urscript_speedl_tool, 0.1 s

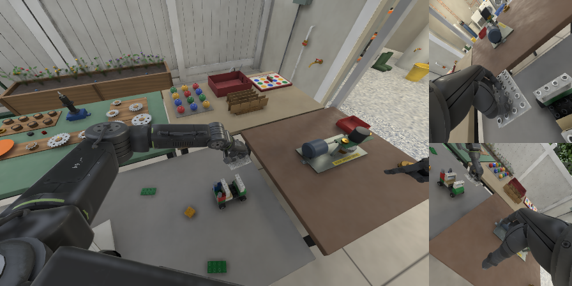R 467 339 163, 0 100 -1, -42 1 91, 60, tips 13 -10 103, 13 87 105, 5 36 62, -8 34 55, -18 33 50. L 97 531 381, 0 100 1, -91 1 -41, 7, tips 15 -25 90, 15 -52 91, 5 -37 58, -8 -35 51, -18 -34 46. Base. Head 10 48. Camera 1430, 0 75 67, 100 0 0

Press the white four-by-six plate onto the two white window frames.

speedl(in_tool([0.000, 0.000, 0.000, 0.00, 0.00, 0.00]), a=5) # right
rq_move(65) # right
set_thumb([0.000, 0.000, 0.000]) # right
set_index([0.000, 0.000, 0.000]) # right
set_middle([0.000, 0.000, 0.000]) # right
set_ring([0.000, 0.000, 0.000]) # right
set_little([0.000, 0.000, 0.000]) # right
speedl(in_tool([0.140, 0.100, -0.008, -0.02, 0.06, 0.19]), a=5) # left
rq_move(240) # left
set_thumb([0.000, 0.000, 0.000]) # left
set_index([0.000, 0.000, 0.000]) # left
set_middle([0.000, 0.000, 0.000]) # left
set_ring([0.000, 0.000, 0.000]) # left
set_little([0.000, 0.000, 0.000]) # left
set_base([0.000, 0.000, 0.00])
set_head([0.00, 0.00])
